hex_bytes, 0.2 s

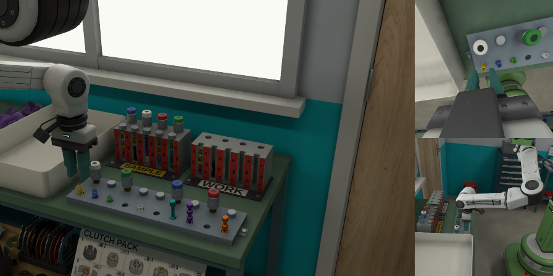R -299 557 948, 0 100 0, 93 -1 -37, 26. Base. Camera 1434, 1 44 90, 100 -2 0

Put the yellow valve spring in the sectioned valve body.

8017EF891800800800B95800800800
